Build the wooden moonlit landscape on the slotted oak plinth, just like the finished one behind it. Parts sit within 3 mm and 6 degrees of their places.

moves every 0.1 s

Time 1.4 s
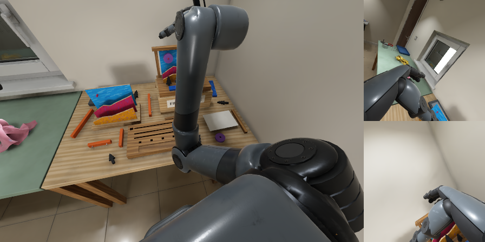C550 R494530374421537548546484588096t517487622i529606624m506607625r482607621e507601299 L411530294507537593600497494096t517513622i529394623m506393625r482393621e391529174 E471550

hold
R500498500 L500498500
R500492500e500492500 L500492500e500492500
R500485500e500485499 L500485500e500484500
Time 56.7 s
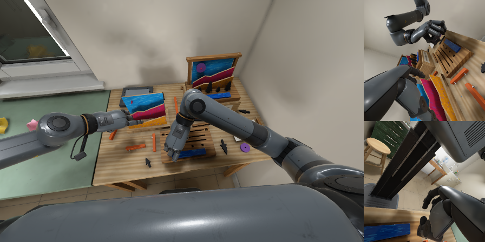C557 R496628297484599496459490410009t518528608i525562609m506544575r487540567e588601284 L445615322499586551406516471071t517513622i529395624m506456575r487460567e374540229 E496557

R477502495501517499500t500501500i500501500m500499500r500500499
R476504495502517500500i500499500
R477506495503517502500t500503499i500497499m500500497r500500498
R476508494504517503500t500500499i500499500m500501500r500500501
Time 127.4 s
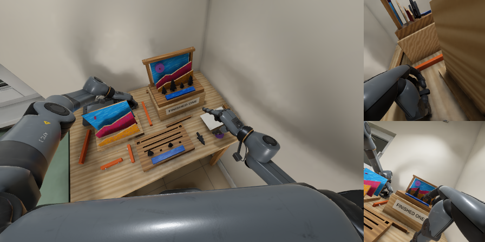C557 R533621329449572547465433565070t517487622i529604624m506543575r487540567e607595215 L424659373507598480413496451007t518470607i525438609m506456575r487460567e413574297 E496557

hold
hold
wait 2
Lt500496500i500504500
Lt500495500i500505500
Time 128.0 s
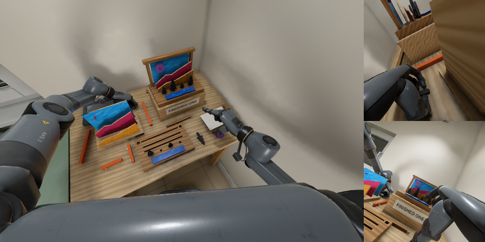C557 R533621329449572547465433565070t517487622i529604624m506543575r487540567e607595215 L424659373507598480413496451006t518470608i525438609m506456575r487460567e413574297 E496557

Li500505500
Lt500497500i500505500
Li500505500
Lt500500499i500502499r500500499
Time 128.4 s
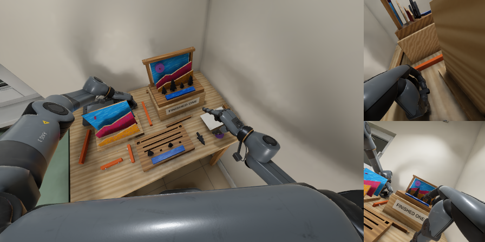C557 R533621329449572547465433565070t517487622i529604624m506543575r487540567e607595215 L424659373506598480413496451000t517466608i525444609m506456575r487460567e413574297 E496557

Lt501496497i500504496m500500497r500500497
Lt501493496i499507495
R499497502500500501500t500511502i499496501 L500497500i500506496m500500497r500500497
R499489507499500504500t500516502i499490501 L500487500t501496499i500505498m500500497r500500497
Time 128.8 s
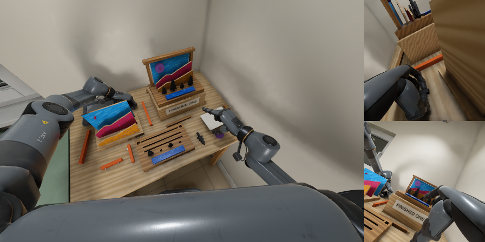C557 R532621330448572547466432565067t517489622i529603625m506543575r487540567e607595215 L424659373506598480413496451000t517465606i525444608m506456572r487460564e412573297 E496557

R497482511498500507500t500517501i499489500 L497477503502499500500t501497500i500503499m500500497r500500497
R494477515497500511500t500512500i499491499 L491470512506498502500t501497499m500500497r500500497
R490476516496501514500t500511500i499492499 L487466518510496504500m500500497r500500497
R488477516495501516500t500513500i499489500 L485464520513495505500i500504498m500500497
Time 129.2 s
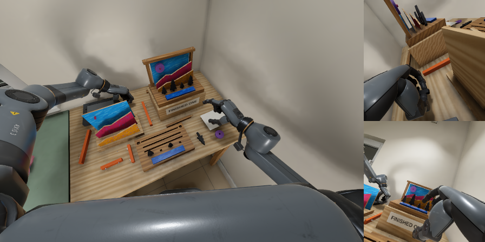C557 R529611335438565544477431569042t517508624i527589625m506543575r487540567e609596223 L420647377504599488415497448000t517465607i525444609m506456568r487460560e404560295 E496557

R486478514495501517500t500515500i499488500 L485463518515494506500m500500497r500499498
R485481512496501518500i499488500 L486465515515494506500
R484483511495501518500t500507500i499488500 L489467512516494506500
R484485510495500517500t500506500i499489500 L490471509516494506500t501496499m500499499r500499499
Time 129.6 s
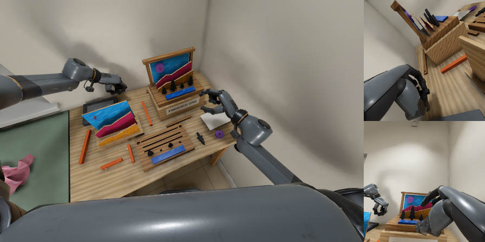C557 R522602341423550540496433574020t517522624i526574625m506543575r487540567e605602229 L414632385494599511420502440000t517466607i525444609m506456565r487459558e394547289 E496557

R483487509494500516500t500500499i500496499m500500499r500500499 L491472506516494505500
R483489508493501516500t500498500i500498500m500501500r500499500 L493473504516495505500
R482490507493501516500t500499500r500499500 L494473502517495505500
R481490507493501516500t500506499i499493499m500500499r500500499 L494473499517496504500
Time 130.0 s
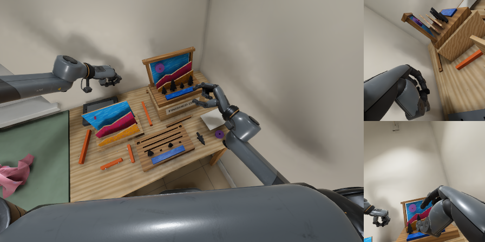C557 R514597345413533536511442581018t517522623i526569625m506544575r487540567e596609232 L410619388484593535425511435000t517465607i525444609m506455565r487458558e386541278 E496557

R481491506492501516500t500501500i500499500m500499500r500501500 L495474497517496503500
R480491505491501515500t500501500i500499500 L496474495517497503500i500505498
R480492505490501514500t501505499i500495499m500500499r500500499 L497474491517498503500t501495498i500506497m500500499r500499499
R481493504489500513500t500499500i500501500m500501500r500500501 L499474488516500503500t501494498
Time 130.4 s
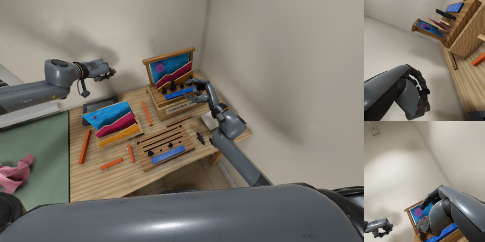C557 R505592347407517534524458587012t517526623i525565625m506543574r487540566e586615235 L408607386478580556427524436000t517465607i525444609m506455565r487458557e379545264 E496557

R481494504489500512500t501504499i500495499m500500499r500500499 L500475484515502502500t501493497i499507496
R480494503488500511500t499498501i500503501m500500501r500500501 L503476476513505502500t501492497i499508496
R480494503487499510500t500499501e488505511 L506478469510509502500t502491496i500509495
R479494502486499510500e491504514 L510481462505513502500
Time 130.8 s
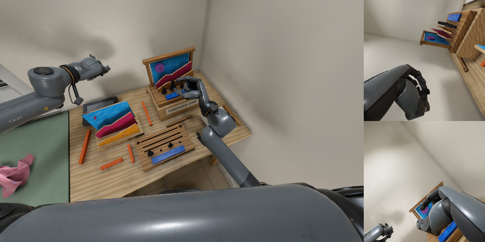C557 R498589348405507531529477593010t517527623i525564625m506544574r487540566e579618238 L409597378479568570423533445000t517465607i525444609m506455564r486457557e374554247 E496557

R479495502485499509500e491503515 L514488457500516503500i499509494
R479495502484498507500i500501500e492502517 L518496457496517504500
R478495501484497505500e494501520 L519502458493516504500
R478496501483497504500 L520508458491516504500
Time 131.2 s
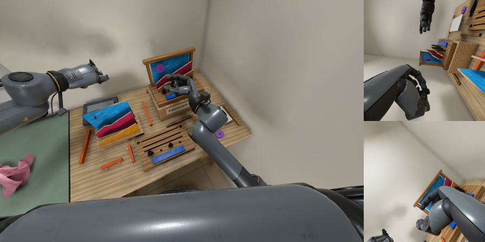C557 R487587349404502527527505596013t517526624i525567625m506544575r487540567e576619246 L417592358492568573410526466000t517465607i525445609m506455564r486457557e373547235 E496557

R479497500483496503500 L521512457490515505500
R480497499483495501500 L522515458490513505500
R480497499482495499500 L523518458490512505500
R480498499482495498500 L523521459491511505500
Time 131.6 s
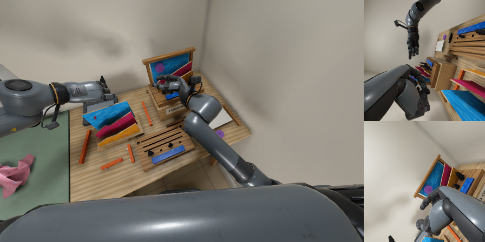C557 R478586349402506520521531593013t517526624i525567625m506544575r487540567e573618258 L427598340500577564403515482000t517465607i525445609m506455564r486457557e375537230 E496557

R480498498483495497500 L522523461492510504500
R481499498484495496500 L519521466493507503500t502492497i499509495
R481500497484495495500e490491531 L516518472495505503500t502491496
R482500497484494494500 L512513480497503502500t502492497i500508495
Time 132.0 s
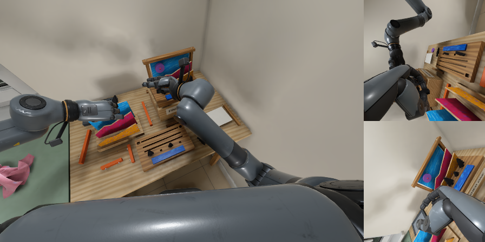C557 R470586347402514511517550585013t517526624i525567625m506544575r487540567e568616270 L435607326502582557401508491000t517465607i525445609m506455564r486457557e375535227 E496557

R482501497484494493500 L509509487498502501500t502495498i500506497m500500499
R482501496485494492500 L504505493498501500500t501496499i499505498
R482501495486494492500e488484532 Lm500500501
R483502494486494491500e494479534 Lm500500501
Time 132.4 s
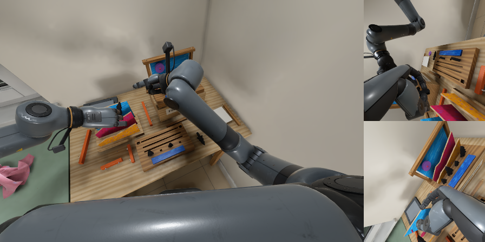C557 R461587345404527497517569571013t517526624i525567625m506544575r487540567e562610283 L438610321502584554400507494000t517466608i525445610m506455563r486457557e375535226 E496557

R484503493486494490500e490479531 Li500505497
R484504492486494490500e488478528
R484505491487494489500e490476528
R484506489488494488500e490474527
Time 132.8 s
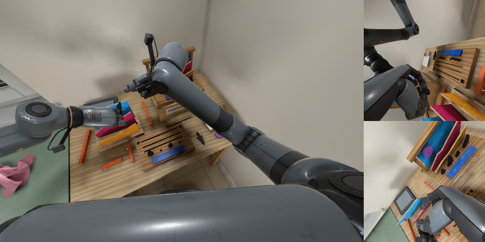C557 R455589341409538484522578558013t517526624i525567625m506544575r487540567e558600296 L438610321502584554400507494000t517466608i525445609m506455564r486457557e375535226 E496557

R485507487488495488500e490474525
R487508486489496489500e492476521
R489509487491496491500e493479516
R492507490494497494500e494487509
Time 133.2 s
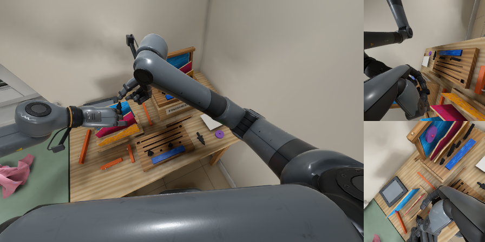C557 R449593335419550469533583545013t517526624i525567625m506544575r487540567e554590305 L438610321502584554400507494000t517466608i525445609m506455564r486457557e375535226 E496557

R496505492496498496500
R498502495498499497500
hold
R500500500
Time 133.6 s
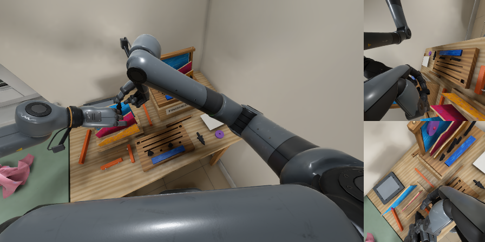C557 R448594333422552466536583543013t517526624i525567625m506544575r487540567e552588307 L438610321502584554400507494000t517466608i525445609m506455564r486457557e375535226 E496557

hold
R500501500500500501500
R498507498499502505500
R496512497498503509500
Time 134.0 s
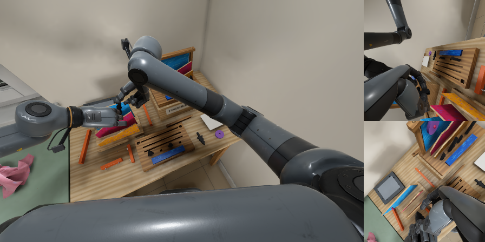C557 R447595333421551466535583543013t517526624i525567625m506544575r487540567e553590305 L438610321502584554400507494000t517466608i525445609m506455564r486457557e375535226 E496557

R493511496498502507500
R490507495e500500500
R491504496e501492506
R494502498e503492506
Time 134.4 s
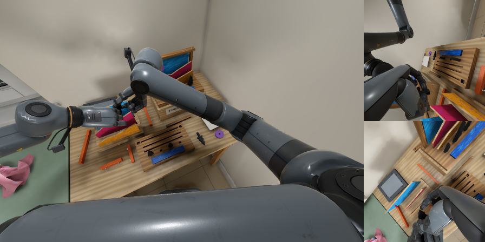C557 R444599331416544467530587540013t517526624i525567625m506544575r487540567e554591304 L438610321502584554400507494000t517466608i525445609m506455564r486457557e375535226 E496557

hold
hold
R501500500
Rt500506500i500495500
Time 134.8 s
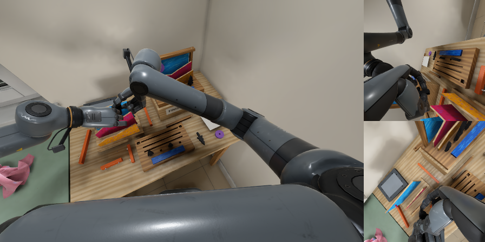C557 R443600330416544467530587540013t517526624i525567625m506544575r487540567e554590305 L438610321502584554400507494000t517466608i525445609m506455564r486457557e375535226 E496557

hold
Ri500495500
Rt500505500i500494500
Rt500505500i500495500
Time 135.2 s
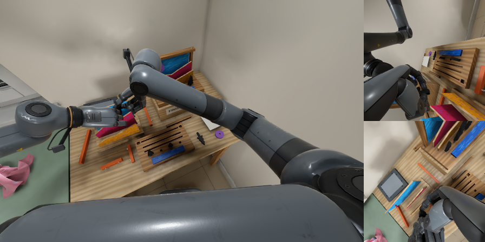C557 R443600330416544467530587540004t517532624i525561625m506544575r487540567e554591305 L438610321502584554400507494000t517466608i525445609m506455564r486457557e375535226 E496557

Ri500494500
Rt500505500i500494500
Rt500504498i499495498
R500500500t501513495i499488494m500500498r500500498
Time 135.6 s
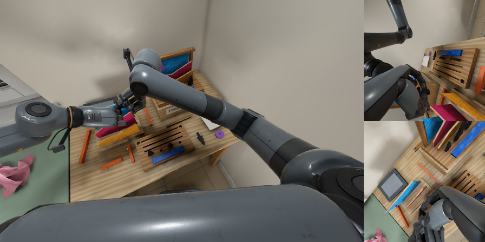C557 R443600330416544467530587540000t517535624i524557626m506544575r487540567e554591305 L438610321502584554400507494000t517466608i525445609m506455564r486457557e375535226 E496557

Rt503520492i499481490m500500497r500500497
Rt503522491i498480490
Rm500500497r500500497
Rm500500497r500500497
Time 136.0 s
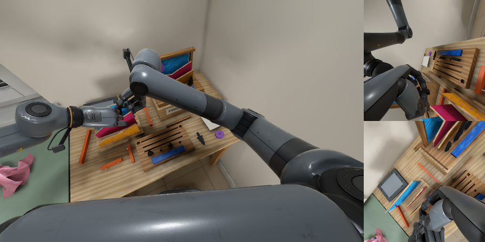C557 R443600330416544467530587540000t515537623i524555624m506544572r487540564e554591305 L438610321502584554400507494000t517466608i525445609m506455564r486457557e375535226 E496557

Rt505519493m500500497r500500497
Rm500500497r500500497
Lt501498499i500503498
Rm500500497r500501497 Lt500499500i500501500
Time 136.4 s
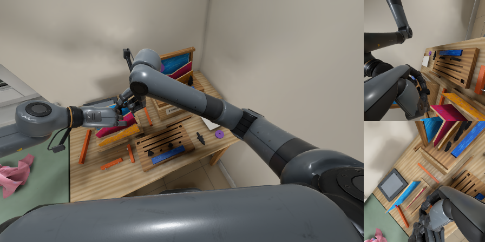C557 R443600330416544467530587540000t515537623i524555624m506544568r487540560e554591305 L438610321502584554400507494000t517466608i525445609m506455564r486457557e375535226 E496557

Lt500501500i500499500
Rm500500497r500501498 Lt500502500i500498500
Lt500503500i500498500
Lt500503500i500497500
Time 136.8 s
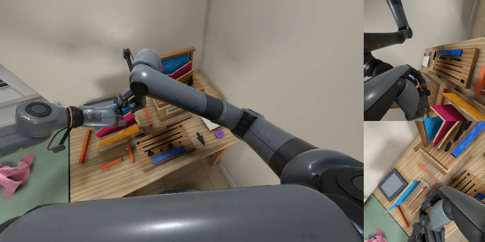C557 R443600330416544467530587540000t515537623i524555624m506544565r487542557e554591305 L438610321502584554400507494003t516468608i525443610m506455564r486457557e375535226 E496557

Rm500501499r500501499 Lt501505500i501493500m500501504r500501504
Lt501502500i501494499m500501507r500501505
Lm500501507r500501505
Rt506520492 Lm500500506r500501505
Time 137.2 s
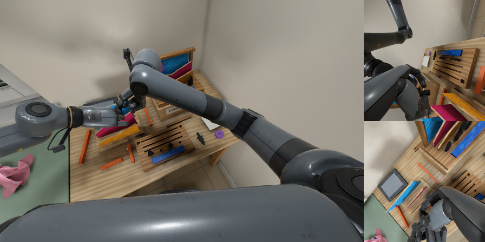C557 R443600330416544467530587540000t515537623i524555624m506545564r486542557e554591305 L438610321502584554400507494008t517471608i525436609m506456571r487458562e375535226 E496557

L501495497m500500504r500501504
L501487492m500500503r500501504
L497481488500498498500
L490477488499492496500e503524463
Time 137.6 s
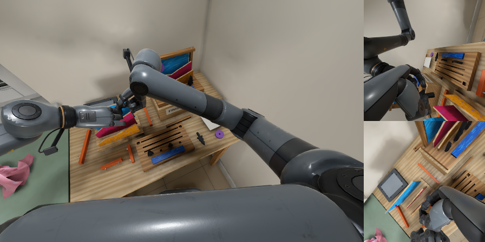C557 R443600330416544467530587540000t515537623i524555624m506545564r486542557e554591305 L438605318503584554401508493008t517471608i525436609m506456574r487459566e375538219 E496557

R501495500501499501500 L485481489499488493500e506530459
R502486501502498501500t507519492i498480490 L484492491499486491500e510534462
R505476503504497503500 L486503491498485490500e512533468
R508469503506495505500 L489510491498484490500e515532470
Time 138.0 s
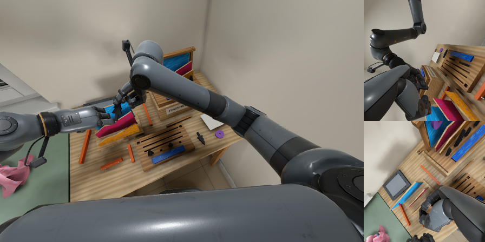C557 R444592331416542466525586545000t515537622i524555624m506545564r486542557e555589306 L431602313502585553407522469008t517471608i525436609m506456575r487459566e380552203 E496557

R510466502508492506500 L493515491498485490500e515524475
R513470501510490507500 L496519490498485489500
R514478499511489507500 L498523490497485489500
R514486497511489507500 L500526491497486490500
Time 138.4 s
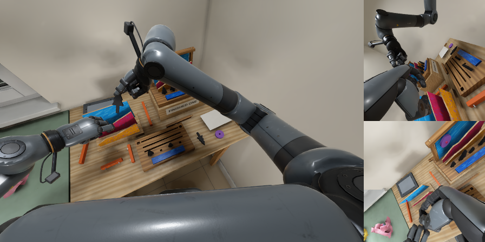C557 R450581331418540459509580560000t515537622i524555624m506545564r486542557e560587307 L429611309504586551421534449008t517471608i525436609m506456575r487459566e386561192 E496557

R514492495511488507500 L503528491497486489500
R516499494510488507500 L507530490497486489500
R517505492510488506500 L511531491496486489500
R519512489510487504500 L514532492496487488500
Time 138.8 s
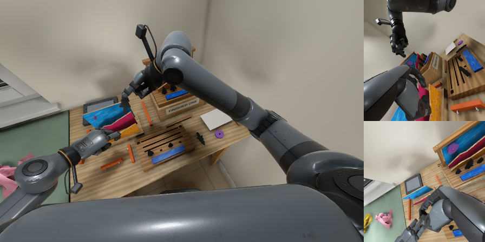C557 R456580328422539452492571570000t515537622i524555624m506545564r486542557e569591303 L432623306508587548438542434008t517471608i525436609m506456575r487459566e393568186 E496557

R520522487510487502500t507520492 L518534492496487488500
R521530485510488500500 L522535493496487488500
R522536484509491497500 L523533495496489488500
R520539485507494495500 L522528497496491489500
